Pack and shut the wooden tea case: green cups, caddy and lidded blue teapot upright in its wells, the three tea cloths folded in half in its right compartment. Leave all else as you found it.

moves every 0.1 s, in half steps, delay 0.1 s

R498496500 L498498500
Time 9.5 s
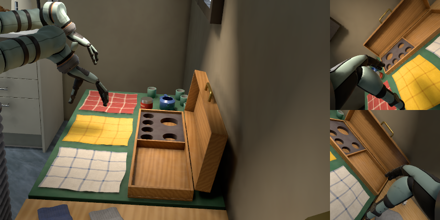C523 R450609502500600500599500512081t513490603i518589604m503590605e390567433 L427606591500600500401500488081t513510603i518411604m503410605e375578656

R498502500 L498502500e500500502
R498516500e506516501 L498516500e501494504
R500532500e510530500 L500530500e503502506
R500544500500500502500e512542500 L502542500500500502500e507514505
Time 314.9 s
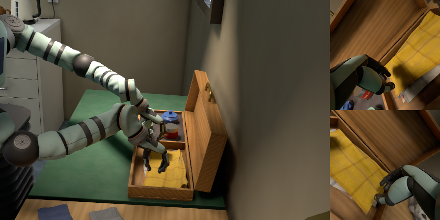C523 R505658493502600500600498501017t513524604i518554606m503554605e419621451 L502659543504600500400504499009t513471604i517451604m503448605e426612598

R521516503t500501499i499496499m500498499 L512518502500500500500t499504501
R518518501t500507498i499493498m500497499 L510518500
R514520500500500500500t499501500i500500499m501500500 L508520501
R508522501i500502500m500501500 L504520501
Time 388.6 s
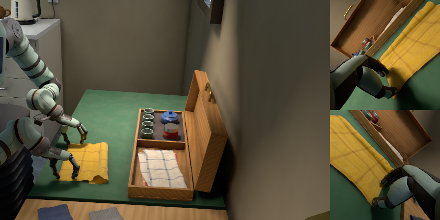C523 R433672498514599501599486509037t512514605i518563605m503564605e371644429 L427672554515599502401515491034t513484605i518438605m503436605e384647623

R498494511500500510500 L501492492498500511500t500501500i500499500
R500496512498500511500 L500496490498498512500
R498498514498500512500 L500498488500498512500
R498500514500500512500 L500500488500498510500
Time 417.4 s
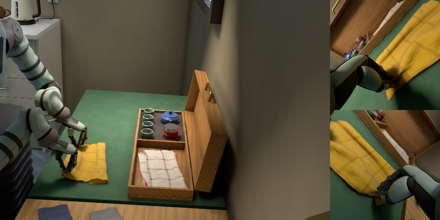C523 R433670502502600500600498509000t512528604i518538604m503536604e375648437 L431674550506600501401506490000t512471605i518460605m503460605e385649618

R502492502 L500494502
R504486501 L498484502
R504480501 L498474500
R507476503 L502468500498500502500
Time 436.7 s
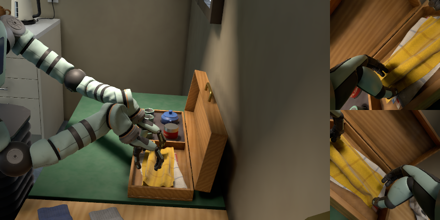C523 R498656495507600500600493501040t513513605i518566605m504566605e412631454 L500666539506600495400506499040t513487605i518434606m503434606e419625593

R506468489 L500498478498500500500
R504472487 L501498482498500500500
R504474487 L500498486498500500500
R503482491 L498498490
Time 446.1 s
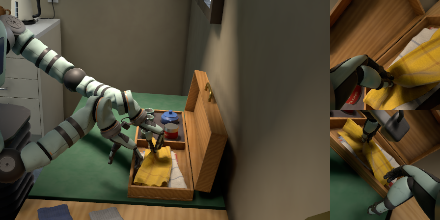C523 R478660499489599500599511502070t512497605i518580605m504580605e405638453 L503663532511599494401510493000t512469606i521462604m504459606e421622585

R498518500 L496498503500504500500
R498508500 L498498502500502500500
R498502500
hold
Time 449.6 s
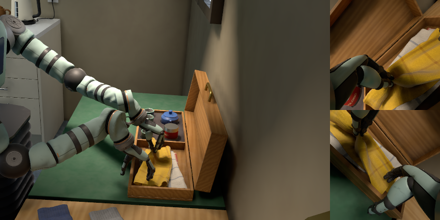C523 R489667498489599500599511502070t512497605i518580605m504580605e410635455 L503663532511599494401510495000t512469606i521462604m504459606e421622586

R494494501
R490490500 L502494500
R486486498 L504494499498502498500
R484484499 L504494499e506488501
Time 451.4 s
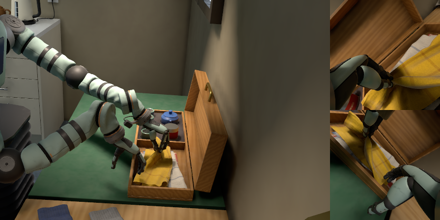C523 R481661497489599500599511502070t512497605i518580605m504580605e406637453 L507662531514598490401514499003t511470605i519456606m503452606e422620586

R498496500 Lt502522499i499475499
Lt501512499m500488499
Li499493499
hold
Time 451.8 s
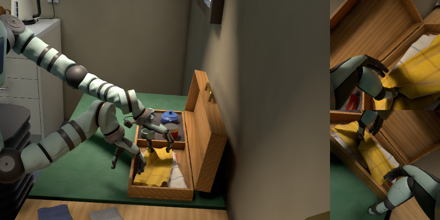C523 R481661497489599500599511502070t512497605i518580605m504580605e406637453 L507662531514598490401514499044t513490604i518432605m503434605e422620586

hold
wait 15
L496492501
L496488501
L496482503500500502500
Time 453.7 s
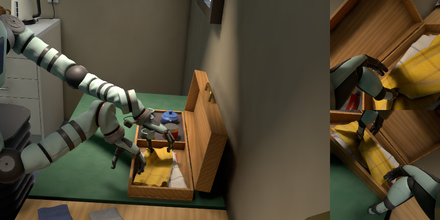C523 R481661497489599500599511502070t512497605i518580605m504580605e406637453 L507661531514598490401514499046t513490604i518432605m503432605e422620586

L495474505
L491470506499500504500
L487470508
L484470513501498504500
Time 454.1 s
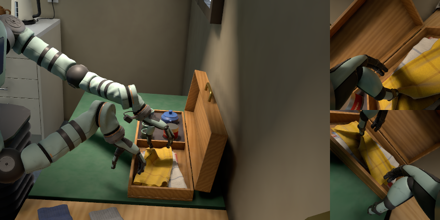C523 R481661497489599500599511502070t512497605i518580605m504580605e406637453 L506656531511599489401511499046t513490604i518432605m503432605e423619588

L480474515503498506500
L480476517503500506500
L479478520503500506500
L479480520
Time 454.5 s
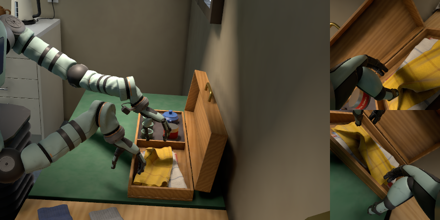C523 R481661497489599500599511502070t512497605i518580605m504580605e406637453 L502651535508599491400508499046t513490604i518432605m503432605e422620592

L479478518501500504500
L480480515503500504500
L484484513503500504500
L487486510
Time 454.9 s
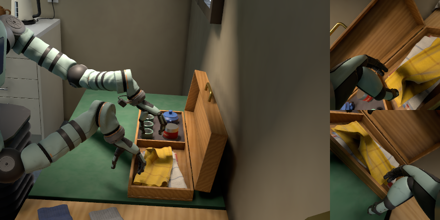C523 R481661497489599500599511502070t512497605i518580605m504580605e406637453 L498648538506600493400505499046t513490604i518432605m503432605e421621595

L491490508500500502500
hold
hold
hold
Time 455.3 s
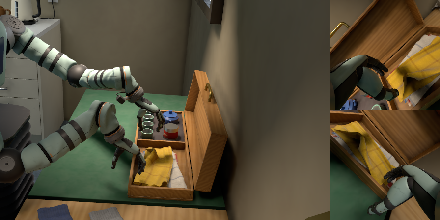C523 R481661497489599500599511502070t512497605i518580605m504580605e406637453 L497646540504600493400504499046t513490604i518432605m503432605e421622596

hold
hold
L498496498
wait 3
R502494500t500505500i500495500m500495500
R508492499500500498500t500510500
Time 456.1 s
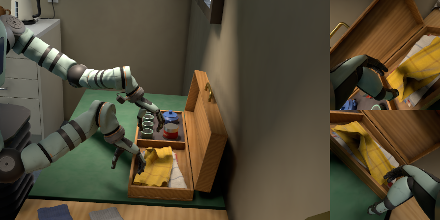C523 R481661497489599500599511502070t512498605i518580605m504580605e407636453 L497646539504600493400504499046t513490604i518432605m503432605e421622595

R516488497501500494500t500510500i500495500m500495500
R524484496501502492500t500503500i500495500m500495500
R531484493500502490500t500503500i500495500m500495500
R538488494500500490500t500503500i500497500m500498500
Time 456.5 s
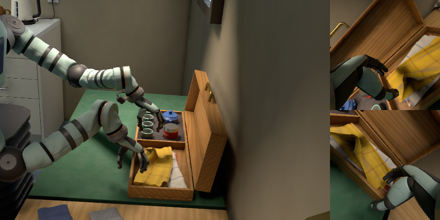C523 R486659496494600500600506501055t513506605i518573605m504574605e409634453 L497646539504600493400504499046t513490604i518432605m503432605e421622595

R540494496499500492500t500500499i500498500m500498500
R540498496499500492500t500502500i500497500m500498500
R540502496500500490500t501509500i500492500m500495500
R540504498500500490500t500501500i499500500m500499500
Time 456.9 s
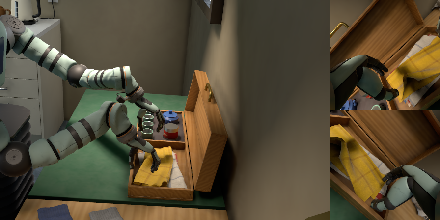C523 R496659494500600500600500501050t513508604i518570605m504571605e412631454 L497646539504600493400504499046t513490604i518432605m503432605e421622595

R538504498501500492500t500499500i500502500
R538502498501500492500
R536502496499500492500
R530500497499500494500
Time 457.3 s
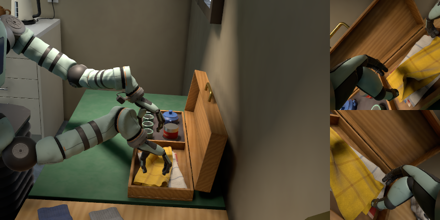C523 R505660494506600500600494501049t513509605i518570605m504570605e416628457 L497646539504600493400504499046t513490604i518432605m503432605e421622595

R520500499499500496500
R510498500
R502498500500500498500
hold
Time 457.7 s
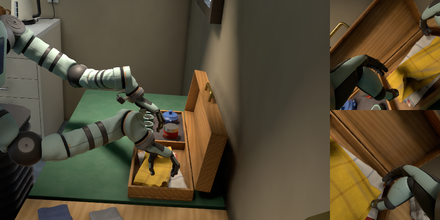C523 R510661493508600500600492501049t513509605i518570605m504570605e418626458 L497646539504600493400504499046t513490604i518432605m503432605e421622595

hold
R498498500t500497500i500503500m500503500
R496500501t500495500i500504500m500504500
R496504503t500496500i500504500
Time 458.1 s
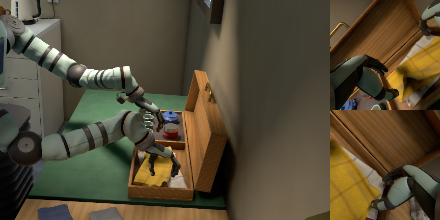C523 R510661493508600500600492501053t513507605i518572605m504572605e417626458 L497646539504600493400504499046t513490604i518432605m503432605e421622595

R496508503
R496512503m500501500
R495514505
R495514505502500502500
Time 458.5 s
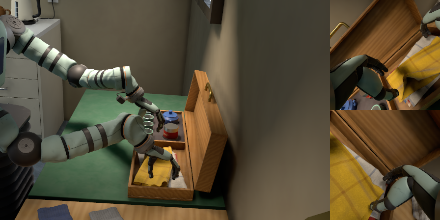C523 R510665494508600500600492501057t513504605i518574605m504574605e417627459 L497646539504600493400504499046t513490604i518432605m503432605e421622595

R496512503
R496512503
R496510503
R496504503
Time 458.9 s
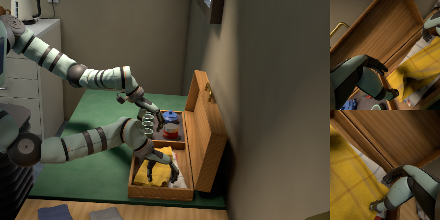C523 R509668494507600501600493501058t513504605i518575605m504574605e416628459 L497646539504600493400504499046t513490604i518432605m503432605e421622595

R498500502
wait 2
R496496501
hold
Rt500502500i500497500m500497500
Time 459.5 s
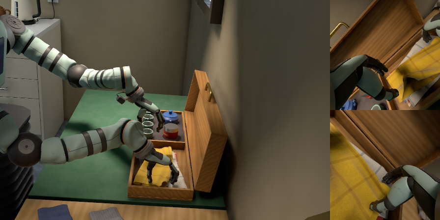C523 R509669495508600501600492501057t513504605i518574605m504574605e416628460 L497646539504600493400504499046t513490604i518432605m503432605e421622595

R498498500t500504500i500495500m500495500
R500498500
Rt500504500i500495500m500495500
R500496502t500504500i500495500m500495500
R500496502t500504500i500495500m500495500
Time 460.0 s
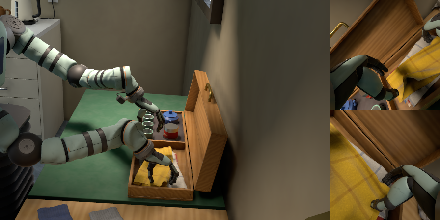C523 R510669495507600501600493501047t513509605i518568605m504568605e417628460 L497646539504600493400504499046t513490604i518432605m503432605e421622595

R500496500t500504500i500495500m500495500
R500498500t500504500i500495500m500495500
R500498500t500504500i500495500m500495500
R500496502t500504500i500495500m500495500
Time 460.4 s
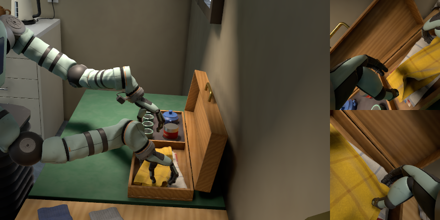C523 R510669495508600501600492501036t513513605i518562605m504562605e417628460 L497646539504600493400504499046t513490604i518432605m503432605e421622595

R500496502t500504500i500495500m500495500
R500498500t500505500i500495500m500495500
R500498500t500505500i500495500m500495500
Rt500505500i500495500m500495500
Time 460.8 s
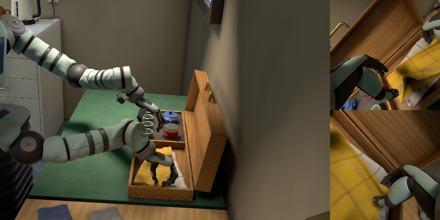C523 R511669495507600501600493501025t513518605i518556605m504556605e418627461 L497646539504600493400504499046t513490604i518432605m503432605e421622595

R500496502t500505500i500495500m500495500
Rt500505500i500495500m500495500
R500496500t500505500i500494500m500495500
R500498500t500505500i500494500m500495500
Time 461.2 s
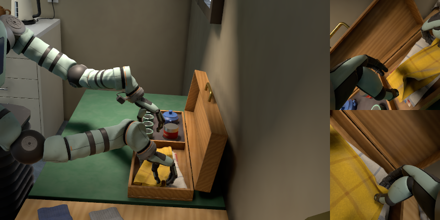C523 R512669495507600501600493501014t513524605i518550606m504550605e418627461 L497646539504600493400504499046t513490604i518432605m503432605e421622595

R500498500t500506500i500494500m500495500
R500496500t500506500i500494500m500495500
R500496502t500506500i500494499m500495500
Rt500506500i500493499m500495500
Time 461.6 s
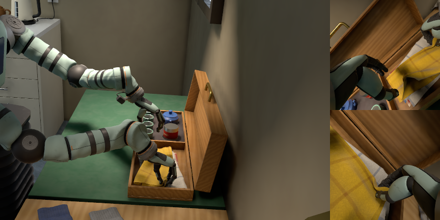C523 R512670495508600501600492501002t513529605i518544606m504544606e418626462 L497646539504600493400504499046t513490604i518432605m503432605e421622595

Rt500506500i500494498m500495500
Rt500508499m500494499
Rt500508497m500497498
Rt501516495i499492497m500494497
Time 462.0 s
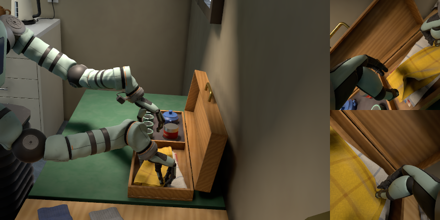C523 R512670495508600501600492501000t513529606i519541605m503542606e418626462 L497646539504600493400504499046t513490604i518432605m503432605e421622595

Rt501521493i498489495m500493496
Rt502522493
hold
Rt502521493m501492496
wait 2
R498492500 L500498502
R498488500 L503498504
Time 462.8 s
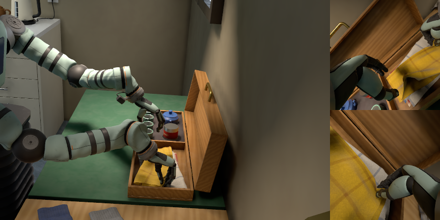C523 R512669495507600501600493501000t513530606i519542605m502542606e418626462 L497646539504600493400504499046t513490604i518432605m503432605e421622595

R496482499504500499500 L507500505498500498500
R496474499506500499500 L511500504495500497500
R496468501506500499500e504490489 L515502506495500495500
R496466501506498499500 L518502509497500494500
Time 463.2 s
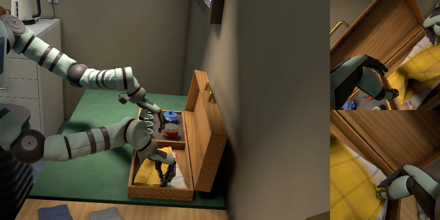C523 R512666495508600504600492501000t513530606i519542605m502542606e418625460 L499647540506599491400505499046t513490604i518432605m503432605e422621596

R494466501504498497500 L518502509497500494500
R490466504504500497500 L517504507495500495500
R486466502504500497500 L517506505495500495500
R485466505 L517506503495502497500
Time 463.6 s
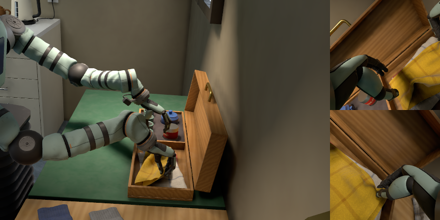C523 R511659495509599507600490501000t513530606i519542605m502542606e418626457 L504649542509599488400509498046t513490604i518432605m503432605e422621596

R483468505502500498500 L516506501495502497500
R483470505502500498500 L516508501497500496500
R483470505502500498500 L516508499
R483468505502500498500 L516508497497500496500
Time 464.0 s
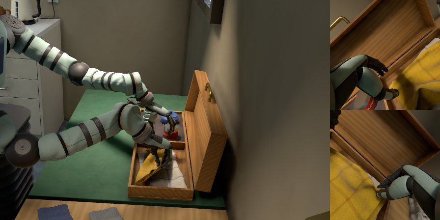C523 R508652496511599508599489501000t513530606i519542605m502542606e416626455 L508651542511598486401511499046t513490604i518432605m503432605e423619595

R483470505502500498500 L514508498
R483470505502500498500 L514510498498500498500
R485472505 L514508498498500498500
R486476504502500500500 L510506498
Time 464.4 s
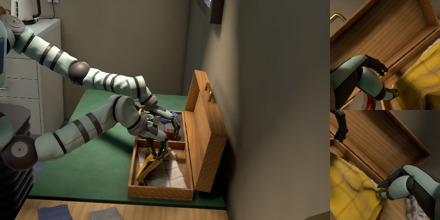C523 R504646497513599509599487501000t513530606i519542605m502542606e415627453 L512654541513598484401513499046t513490604i518432605m503432605e424618592

R488482504 L506502501500500498500
R492488501 L504500499
R496492501
hold
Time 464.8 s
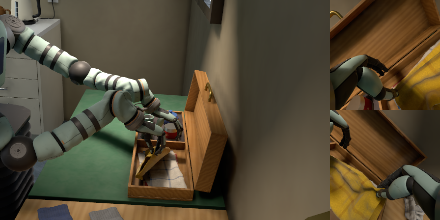C523 R503643497513599510599487501000t513530606i519542605m502542606e415627453 L515655540513598483401513499046t513490604i518432605m503432605e424617591

hold
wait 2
L494500503498500500500
L494502501496500501500
L492506501494502499500
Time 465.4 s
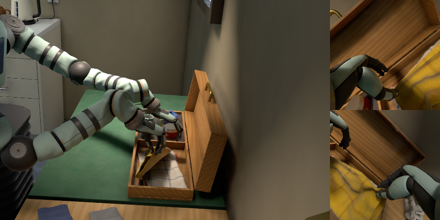C523 R503643497513599510599487501000t513530606i519542605m502542606e415627453 L514656540513597482401513499046t513490604i518432605m503432605e424617591

L490510502492502499500
L490514500490500502500
L489518498490500502500
L491520495490502502500
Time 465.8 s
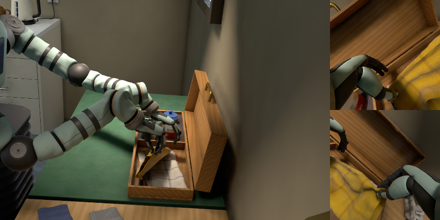C523 R503643497513599510599487501000t513530606i519542605m502542606e415627453 L513660540513596475401513498046t513490604i518432605m503432605e422620593

L493520497492502501500
L495518497492500501500
L495514495494500501500
L495508497496500501500
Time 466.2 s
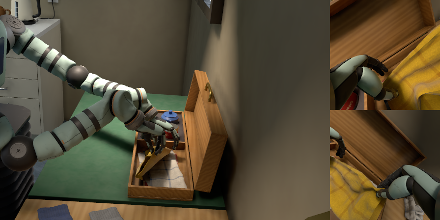C523 R503643497513599510599487501000t513530606i519542605m502542606e415627453 L512665539511595470401511498046t513490604i518432605m503432605e421622592

L496504499
hold
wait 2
Lt500494501i500505500m501505501
hold
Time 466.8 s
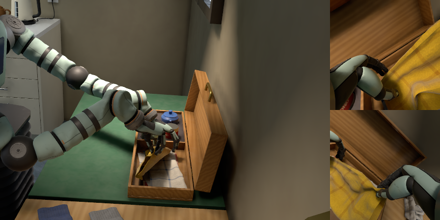C523 R503643497513599510599487501000t513530606i519542605m502542606e415627453 L512666538511594469401511498046t513490604i518432605m503432605e421622592

Li500505500m500505500
Lt500495500i500505500m500506500
Lt499496500i500505500m500506500
Lt499495500i500505500m500505500
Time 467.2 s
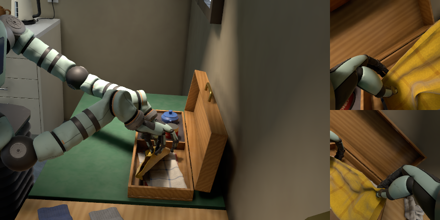C523 R503643497513599510599487501000t513530606i519542605m502542606e415627453 L512666538511594469401511498033t513483605i518438605m503439605e421622592

Lt500495500i500505500m500506500
Lt500495500i500505500m500506500
Lt500495500i500505500m500506500
Lt500495500i500505500m500506500
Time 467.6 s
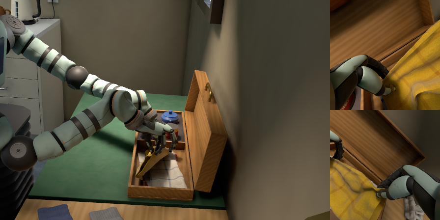C523 R503643497513599510599487501000t513530606i519542605m502542606e415627453 L512666538511594469401511498021t513478605i518444605m504446606e421622592

Lt500495500i500506500m500506500
Lt500494500i500506500m500506500
Lt500494500i500506500m500506500
Lt500494500i500506500m500506500
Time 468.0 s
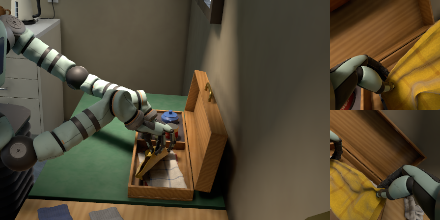C523 R503643497513599510599487501000t513530606i519542605m502542606e415627453 L512666538511594469401511498008t513472605i518451606m504453606e421622592

Lt500494500i500506500m500506500
Lt500494499i500506499m500506499
Lt500493499i500507498m500506499
Lt500493499i500507498
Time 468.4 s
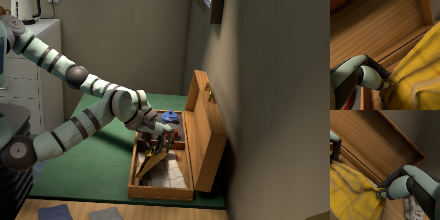C523 R503643497513599510599487501000t513530606i519542605m502542606e415627453 L512666538511594469401511498000t513469605i518455606m503458606e421622592

Lt500491497i499506498m500503498
Lt501485495i498509497m501505497
Lt501481493i498512495m501507496
hold
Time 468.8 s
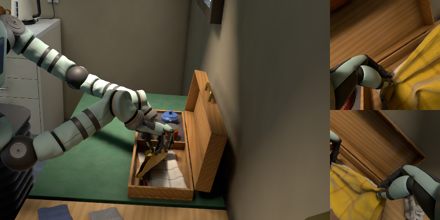C523 R503643497513599510599487501000t513530606i519542605m502541606e415627453 L512666538511594469401511498000t513468606i518458605m504460606e421622592

hold
hold
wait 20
L496492501
R498492500500500498500 L494486503e507490505
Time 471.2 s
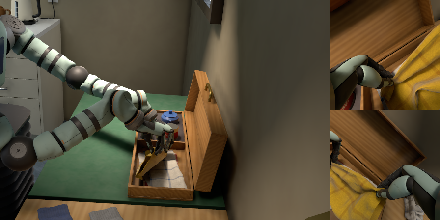C523 R503643497513599510599487501000t513530606i519542605m502541606e415627453 L512665538511594469401511498000t514467606i520458605m504460606e421622592

R498488500 L493476505504500501500e508488509
R496486501 L491468506506500501500
R496484501 L489462506506500499500
R498480498498498500500 L489458506506500499500
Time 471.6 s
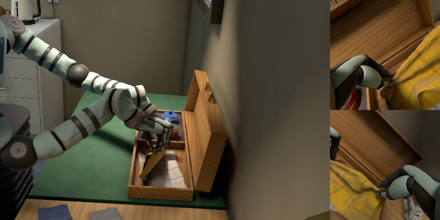C523 R503641497514598510599486501000t513530606i519542605m502542606e416627453 L510659539511596473401511499000t514467606i520458605m504460606e422621595

R498480498 L489456506506500499500
R498480498 L487456506508500499500
R498480498 L487456506508500499500
R498480498498500498500 L487456506508500501500
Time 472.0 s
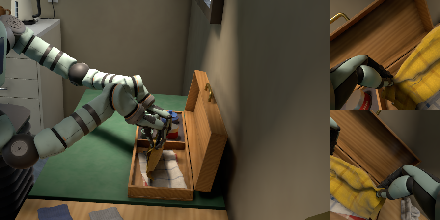C523 R503637497514599510599486502000t513530606i519542605m502542606e417625452 L508650541512597478401512499000t514467606i520458605m504460606e422620598

R498482498 L486456504508500501500
R498482498 L488456504508498499500
R498480498 L488456504508498499500
R498480498498502500500 L486456502508500499500
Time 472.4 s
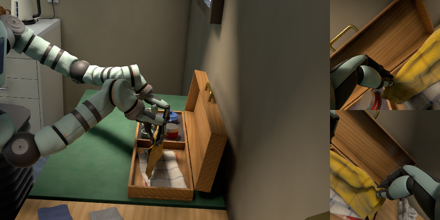C523 R503634496514599509599486502000t513530606i519542605m502542606e418624452 L506641542513598484401513499000t514467606i520458605m504460606e423618598

R498482498 L486458502508500499500
R496482499 L486458504510498498500
R496482499 L486460502508498499500
R498484498 L488466500506500501500
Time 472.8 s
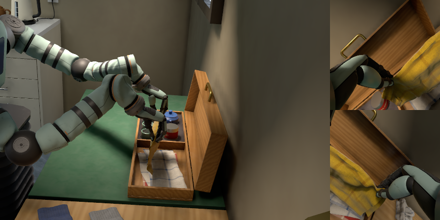C523 R503631495514599508599486501000t513530606i519542605m502542606e418622452 L503633542514599490401514499000t514467606i520458605m504460606e425615598

R498488500 L492476501504500501500e508484499
R498492500 L494484501502500500500
L496490503
hold
